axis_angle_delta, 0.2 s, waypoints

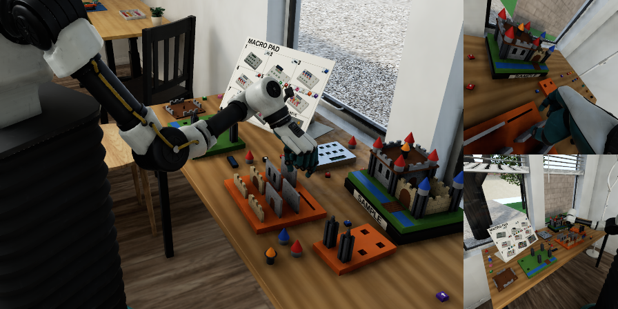R 458 -511 115, 0 0 -100, 3 -100 0, 21, tips 15 22 125, 15 72 125, 6 44 74, -10 40 66, -22 39 59. Base. Camera -448 -928 728, 71 50 -50, 57 -82 0

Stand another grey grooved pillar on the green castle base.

position: -3.2 -3.7 0.9; rotation: -0.01 0.01 -1.00 7.7; gripper: 2.1; thumb: 0.0 0.0 0.0; index: 0.0 0.0 0.0; middle: 0.0 -0.1 0.0; ring: 0.0 0.0 0.0; little: 0.0 0.0 -0.1
base: 0.0 0.0 0.0
